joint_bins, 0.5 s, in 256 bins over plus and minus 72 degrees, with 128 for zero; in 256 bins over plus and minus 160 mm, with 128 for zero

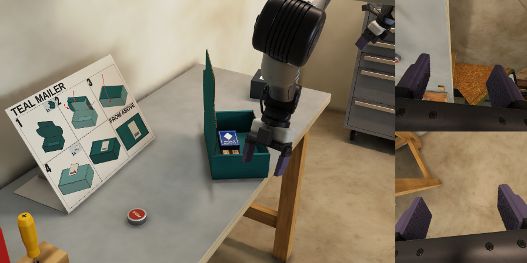R joints -33 3 61 106 49 -68 137, 102 -585 151, 47 -14 -87, -27 -96 1, 94. L joints -5 78 -71 126 8 -70 -18, 120 436 142, 5 36 -93, -99 12 -1, 80. Torso joints 636. Base. Camera -205 1327 778, 43 -75 -50, -86 -50 1

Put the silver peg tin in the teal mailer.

128 128 128 128 128 128 128 255 137 134 131 109 135 154 95 217 128 128 128 128
